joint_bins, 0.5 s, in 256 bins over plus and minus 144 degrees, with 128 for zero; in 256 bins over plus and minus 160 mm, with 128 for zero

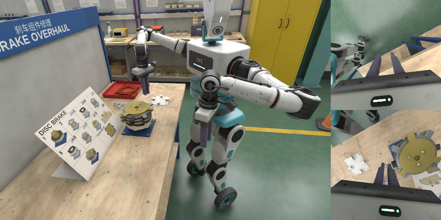R joints 118 44 -109 113 -71 84 -44, 403 -185 179, -1 -1 -100, 95 31 -1, 12. L joints 93 75 -76 115 98 -105 -19, 380 361 189, 0 0 -100, 86 50 0, 36. Torso joints 396. Base. Camera 767 798 707, -37 -75 -54, -88 47 -6

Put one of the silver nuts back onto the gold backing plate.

121 110 133 105 127 130 86 0 128 128 128 128 128 128 128 71 128 128 128 128
